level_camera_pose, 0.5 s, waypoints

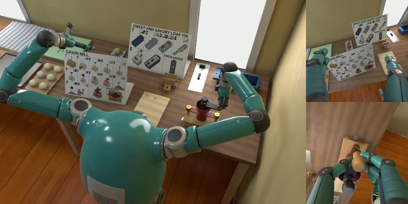R 306 1116 887, -4 100 -7, 1 -7 -100, 11, tips 0 -14 144, 12 15 145, -12 13 145. L -391 826 1075, 35 61 71, 81 18 -56, 126, tips 0 75 145, 12 -74 147, -12 -74 147. Base. Camera 1338, -3 77 63, 100 4 0
R576779472496600493501493400011t500500500i500500500m500500500 L402707519535561571581518444126t500500500i500500500m500500500 B500500500

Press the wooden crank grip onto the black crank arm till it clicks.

R576782471496600493501493400000t500521490i500485494m500482492 L403706519535561571581518444126
